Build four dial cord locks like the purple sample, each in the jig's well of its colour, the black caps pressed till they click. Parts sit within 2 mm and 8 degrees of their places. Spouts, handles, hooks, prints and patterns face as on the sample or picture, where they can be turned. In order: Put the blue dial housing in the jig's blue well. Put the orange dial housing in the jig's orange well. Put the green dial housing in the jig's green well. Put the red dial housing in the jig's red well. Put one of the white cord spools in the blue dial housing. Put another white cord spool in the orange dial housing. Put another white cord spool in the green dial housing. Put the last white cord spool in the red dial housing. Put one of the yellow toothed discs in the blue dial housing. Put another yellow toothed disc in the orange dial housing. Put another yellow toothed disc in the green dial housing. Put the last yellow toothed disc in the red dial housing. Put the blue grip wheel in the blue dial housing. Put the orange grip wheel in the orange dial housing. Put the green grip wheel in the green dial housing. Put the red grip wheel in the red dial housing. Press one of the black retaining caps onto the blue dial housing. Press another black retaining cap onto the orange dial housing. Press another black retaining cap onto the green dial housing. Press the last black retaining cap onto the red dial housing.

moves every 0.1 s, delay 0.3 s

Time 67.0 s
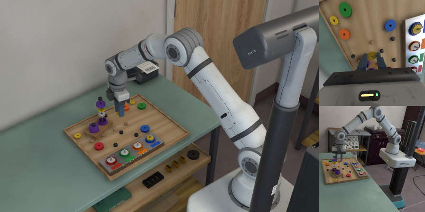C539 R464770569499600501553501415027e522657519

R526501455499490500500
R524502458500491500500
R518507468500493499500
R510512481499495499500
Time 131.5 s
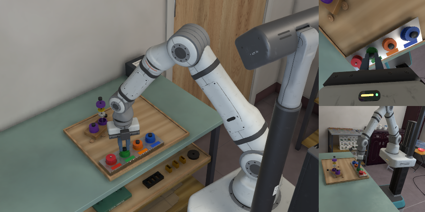C539 R469777530498600502596501526015e522647501

R501507500
R501505500
R500504500
hold
hold
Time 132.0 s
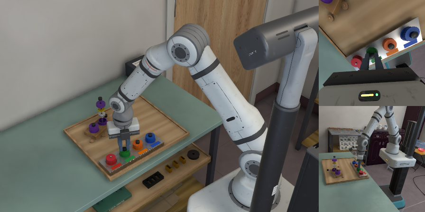C539 R469777530499600501596501526015e523647501

R501500500
R501497500
R500497500
hold
hold
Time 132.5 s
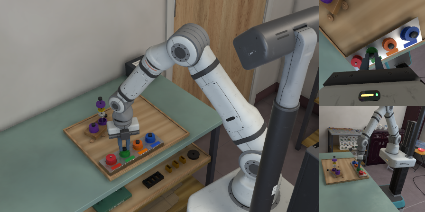C539 R469777530499600501596501526015e523646500

hold
R500501500
R500503500500500500510
hold
hold
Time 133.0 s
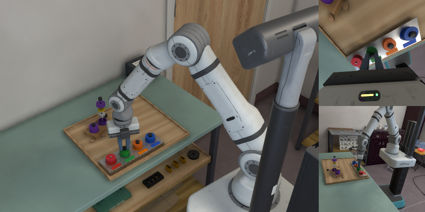C539 R469776530499600501596501526015e523646500

hold
R500498500
R500488502500502500500
R501476505500505500500
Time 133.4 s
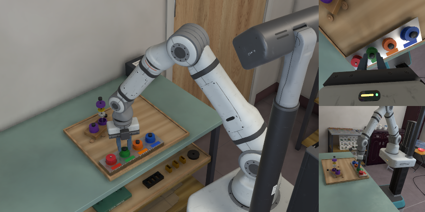C539 R469777530499600501596501526025e523646501

R501470518500511500500
R501472531499517500500
R501482542499519499500
R501492546500519499500
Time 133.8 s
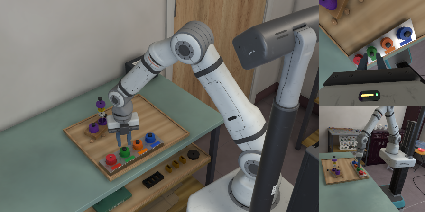C539 R469768533499600501598501518025e527643500

R498497548500519500500
R495499548500519500500
R488500547501519500500
R481501545501518500500
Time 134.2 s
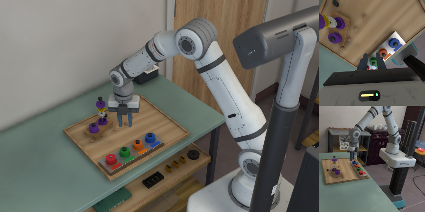C539 R469763553500600500599500489025e528646509

R475500541501519500500
R470501538500519501500
R467504535500516501500
R466511533501513500500
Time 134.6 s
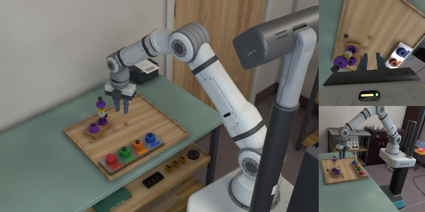C539 R462763572500600500592500461025e523657519

R469524528501508500500
R476535521
R486535512
R495528504
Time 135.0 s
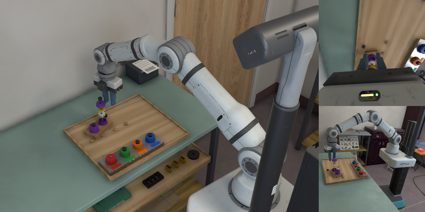C539 R448768586500600500582500443025e513677529

R499514500
R500504499
hold
hold
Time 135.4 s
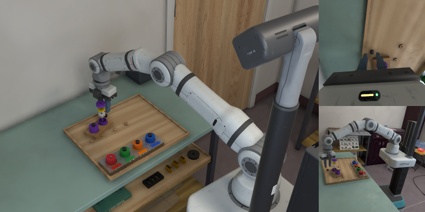C539 R444780590500600500582500443025e510688532

R500509500
R500517500
R500516500
R500509500
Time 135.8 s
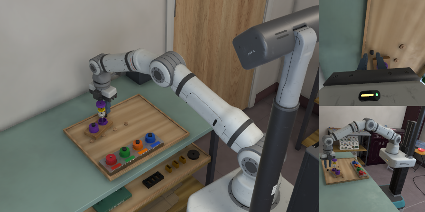C539 R444781589500600501582501443025e509688532

hold
R500501500
R500500500500500500475
hold
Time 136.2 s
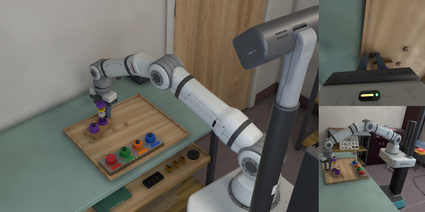C539 R444786589500600501582501443025e509691533

hold
hold
hold
hold
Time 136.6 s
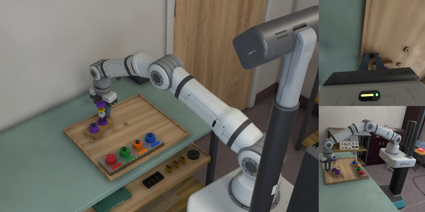C539 R444786590500600501582501443016e509691533

R500497500
R500487500
R501474499
R503461497
R506453494
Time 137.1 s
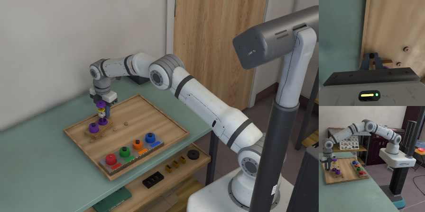C539 R444784590500600501582501443015e509690532

R516461484
R527474473
R534487465
R536495461
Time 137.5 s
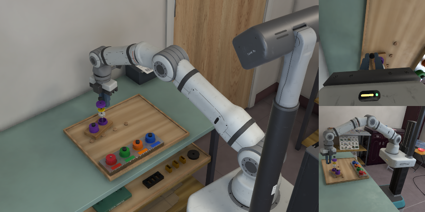C539 R447767586499600501582501443015e514676528

R534500459
R530500456
R521500451
R511500448
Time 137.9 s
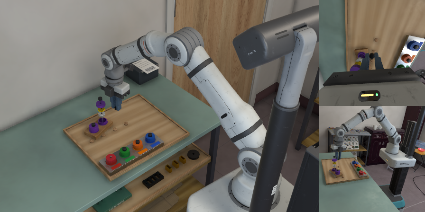C539 R462764570499600501583501444015e523656518

R500500448
R492500449
R485500449
R481501451
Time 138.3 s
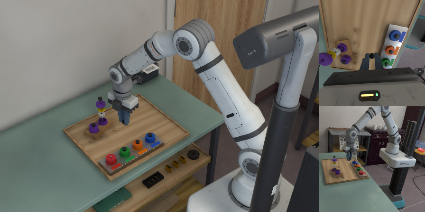C539 R468764548499600501583501444015e527646506

R480509454
R483517461
R490522476
R496522490
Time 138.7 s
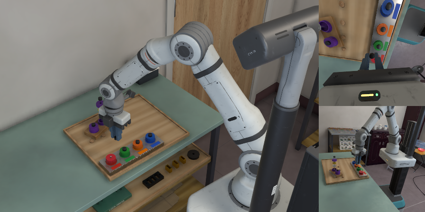C539 R460765526500600501582501443015e523644496

R499514498
hold
hold
hold
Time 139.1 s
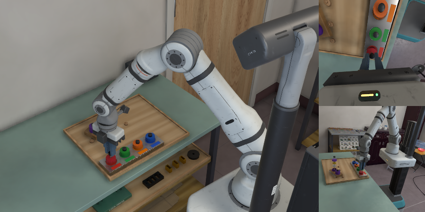C539 R457774520500600501582500443015e518648495

R500502500
R500504499
R500505499
R500504500
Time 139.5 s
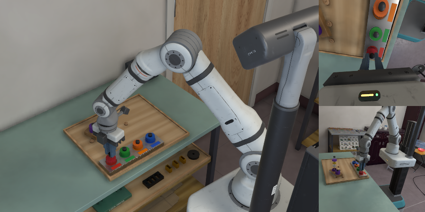C539 R457774520500600501583501443015e518648495

R500504500
R500503500
R500502500
hold
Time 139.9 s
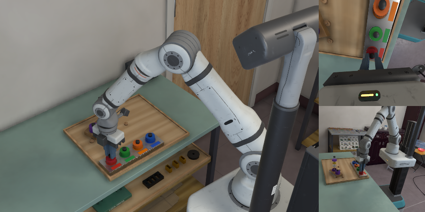C539 R457776520500600501582501443015e517649495

hold
R500503500
R500506500
R500508500
R500511500
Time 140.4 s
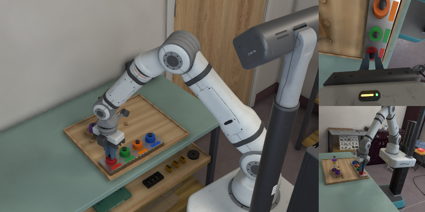C539 R457777520499600501583501444015e516649495

R500515500
R500518500
hold
hold
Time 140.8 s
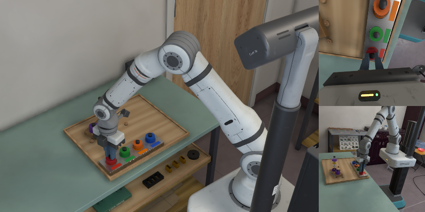C539 R457777520499600501583501444015e516650496

R500514500
R500510500
R500507500
R500505500
R500504500
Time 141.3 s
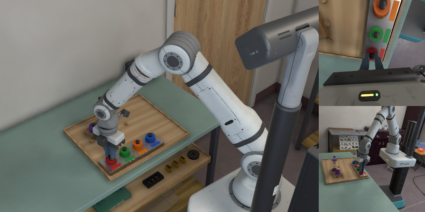C539 R457777520499600501582501443015e516650496

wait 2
R500500500
R500497500
R500497500
hold
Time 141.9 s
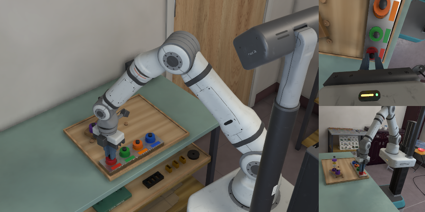C539 R457777520500600501582501443015e516650496

hold
hold
R500501500
R500503500500500500510
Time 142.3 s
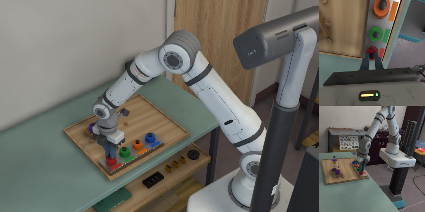C539 R457776520500600501583501444015e517649495

hold
hold
hold
R500498500
R500488500
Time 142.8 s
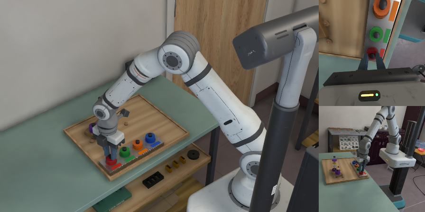C539 R457777520500600500583501444025e516650496

R500475500500500500535
R501462499
R500454500
R500454500
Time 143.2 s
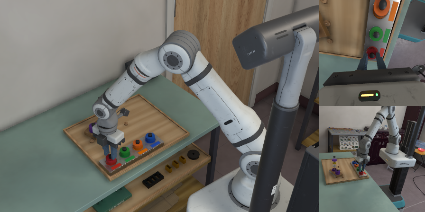C539 R457773520500600501583501444025e519647494

R501461500
R500477500
hold
hold
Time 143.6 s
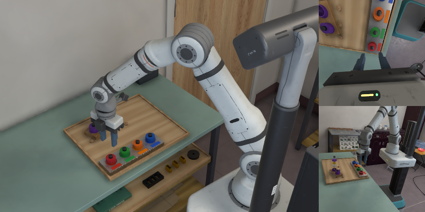C539 R457754520499600501583501444049e528639491

hold
hold
hold
hold
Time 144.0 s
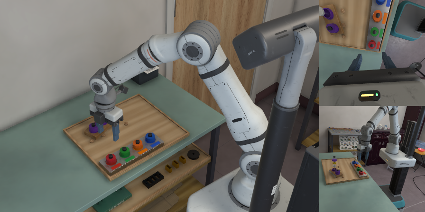C539 R457751520500600501583501443060e529639490

hold
hold
hold
hold
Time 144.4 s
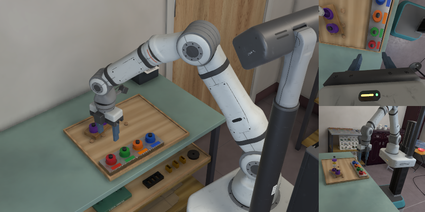C539 R457751520500600501583501443060e529639490

hold
hold
hold
hold
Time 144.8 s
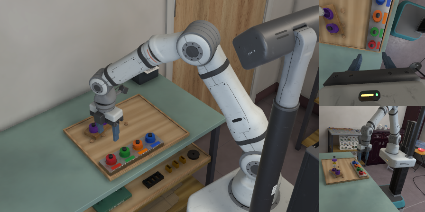C539 R457751520500600501583501443060e529639490

done
